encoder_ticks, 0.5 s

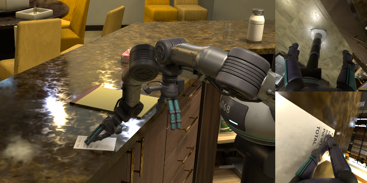R joints 100 15 -37 101 -44 70 32, 361 -374 4, 77 8 -63, 63 6 77, 0, tips 0 16 93, 8 16 104, -8 16 104. L joints 123 3 81 91 123 83 -7, 272 -48 221, 0 0 -100, 0 -100 0, 83, tips 0 50 96, 8 -49 97, -8 -49 97. Torso joints 546. Camera 750 878 681, -37 -86 -35, -92 38 5
3185,2223,1628,3192,1548,2849,2416,0,0,16,93,8,16,104,-8,16,104,3444,2077,2968,3078,3445,2997,1973,83,0,50,96,8,-49,97,-8,-49,97,546

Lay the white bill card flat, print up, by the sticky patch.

3176,2227,1635,3184,1552,2847,2413,0,0,25,85,8,10,103,-8,9,103,3444,2077,2968,3076,3445,2998,1972,83,0,50,96,8,-49,97,-8,-49,97,546
